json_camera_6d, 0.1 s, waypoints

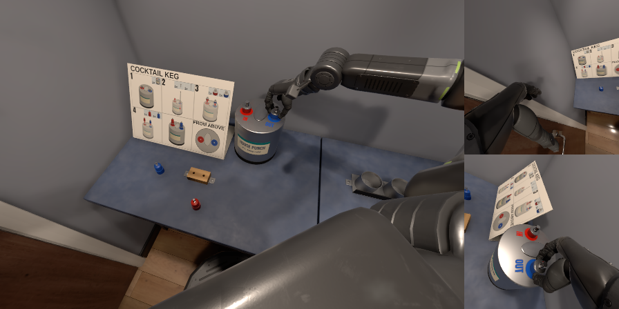R 147 -142 649, 0 58 82, -65 -63 44, 23, tips 16 27 124, 24 66 125, 6 65 125, -10 42 56, -22 42 51. L -464 -62 103, 0 58 81, 40 75 -53, 96, tips 15 12 123, 21 -106 124, 4 -106 125, -13 -107 122, -28 -104 102. Base. Head -23 54. Camera 660, 0 -58 -81
{"right": {"position": [0.147, -0.142, 0.649], "rotation": [-0.764, 0.525, -0.375, -0.645, -0.625, 0.439], "gripper": 0.023, "thumb": [0.016, 0.027, 0.124], "index": [0.024, 0.066, 0.125], "middle": [0.006, 0.065, 0.125], "ring": [-0.010, 0.042, 0.056], "little": [-0.022, 0.042, 0.051]}, "left": {"position": [-0.464, -0.062, 0.103], "rotation": [0.918, -0.321, 0.234, 0.397, 0.746, -0.534], "gripper": 0.096, "thumb": [0.015, 0.012, 0.123], "index": [0.021, -0.106, 0.124], "middle": [0.004, -0.106, 0.125], "ring": [-0.013, -0.107, 0.122], "little": [-0.028, -0.104, 0.102]}, "base": [0.000, 0.000, 0.000], "head": [-0.408, 0.950]}

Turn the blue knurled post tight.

{"right": {"position": [0.149, -0.142, 0.649], "rotation": [-1.000, 0.014, -0.014, -0.019, -0.818, 0.575], "gripper": 0.008, "thumb": [0.016, 0.041, 0.121], "index": [0.022, 0.059, 0.123], "middle": [0.006, 0.056, 0.122], "ring": [-0.010, 0.043, 0.056], "little": [-0.022, 0.042, 0.051]}, "left": {"position": [-0.464, -0.063, 0.103], "rotation": [0.918, -0.323, 0.231, 0.397, 0.746, -0.534], "gripper": 0.096, "thumb": [0.015, 0.012, 0.123], "index": [0.021, -0.106, 0.124], "middle": [0.004, -0.106, 0.125], "ring": [-0.013, -0.107, 0.122], "little": [-0.028, -0.104, 0.102]}, "base": [0.001, 0.000, 0.001], "head": [-0.408, 0.950]}
